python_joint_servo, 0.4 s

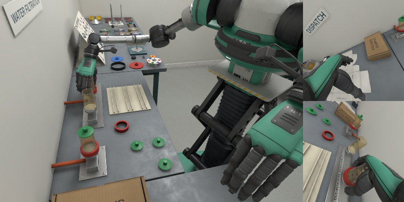R joints 22 48 -3 74 78 -73 -64, 506 -440 92, 8 -5 -100, 66 75 2, 67, tips 15 6 125, 21 88 125, 4 88 125, -12 88 122, -27 90 109. L joints 102 82 -93 130 66 -69 52, 439 270 287, 1 0 -100, -100 0 -1, 96, tips 15 12 123, 21 -106 124, 4 -106 125, -13 -107 122, -28 -104 102. Torso joints 326. Camera 714 330 585, -48 -64 -60, -82 57 3
right.servo_j([0.377, 0.845, -0.047, 1.284, 1.355, -1.273, -1.124])
right.gripper.move(0.067)
right.move_thumb(0.015, 0.006, 0.125)
right.move_index(0.021, 0.088, 0.125)
right.move_middle(0.004, 0.088, 0.125)
right.move_ring(-0.012, 0.088, 0.122)
right.move_little(-0.027, 0.090, 0.109)
left.servo_j([1.773, 1.438, -1.620, 2.270, 1.147, -1.208, 0.911])
left.gripper.move(0.096)
left.move_thumb(0.015, 0.012, 0.123)
left.move_index(0.021, -0.106, 0.124)
left.move_middle(0.004, -0.106, 0.125)
left.move_ring(-0.013, -0.107, 0.122)
left.move_little(-0.028, -0.104, 0.102)
torso.move(0.326)

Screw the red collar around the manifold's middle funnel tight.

right.servo_j([0.642, 0.804, -0.186, 0.971, 1.434, -1.533, -1.606])
right.move_little(-0.027, 0.089, 0.109)
left.servo_j([1.774, 1.440, -1.620, 2.273, 1.147, -1.209, 0.912])
